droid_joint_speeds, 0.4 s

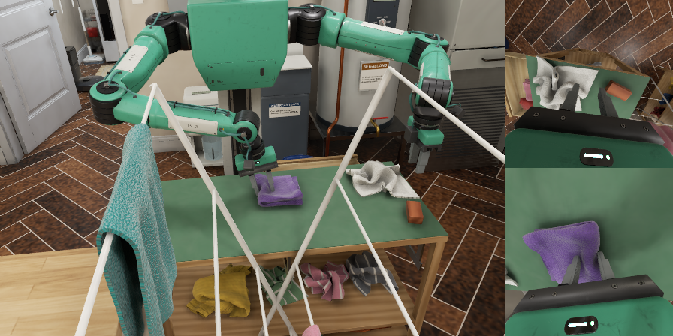R joints 77 21 -96 98 78 -69 79, 538 27 861, 1 21 -98, -1 -98 -21, 34. L joints 71 60 -72 89 -98 94 116, 605 437 946, -5 0 -100, 100 -2 -5, 38. Torso joints 652. Base. Camera 1498 -81 1531, -85 7 -53, 10 99 -4

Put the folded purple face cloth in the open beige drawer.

[-0.01, 0.04, 0.00, 0.02, 0.03, 0.13, -0.03, 0.78, 0.00, 0.00, 0.00, 0.00, 0.00, 0.00, 0.00, 0.66, -0.002, 0.000, 0.000, 0.000]
